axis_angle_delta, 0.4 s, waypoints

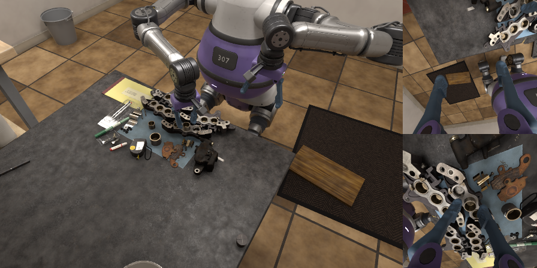R 535 61 63, 0 0 -100, 84 -54 0, 34. L 423 266 199, 0 0 -100, 0 -100 0, 100. Camera 1040 436 740, -55 -34 -76, -54 84 2

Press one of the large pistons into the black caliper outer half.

right position: 0.0 0.0 0.0; rotation: 0.59 -0.80 -0.04 0.1; gripper: 0.0
left position: 0.0 0.0 0.0
